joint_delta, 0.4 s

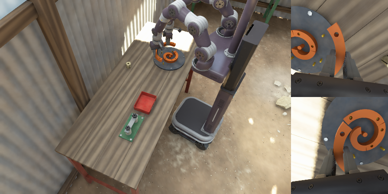R joints -19 36 34 82 0 28 -23, 453 -55 929, 0 0 -100, -66 75 0, 22. L joints -10 34 30 91 -1 25 -29, 448 126 945, 0 1 -100, 65 76 1, 22. Torso joints 806. Base. Camera -212 1219 2161, 33 -47 -81, -82 -57 -1

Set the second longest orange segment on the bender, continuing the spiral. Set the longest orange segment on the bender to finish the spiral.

R496554509467501468503480 L500497500502501501499490 B500500500
